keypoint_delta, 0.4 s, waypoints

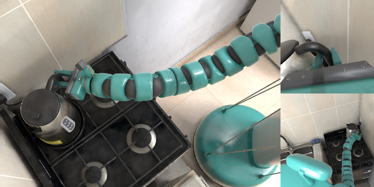R -284 901 378, -92 27 26, 29 5 96, 27. Camera 1113, 0 94 34, 100 0 0

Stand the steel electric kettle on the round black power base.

R501500500496500485504500514
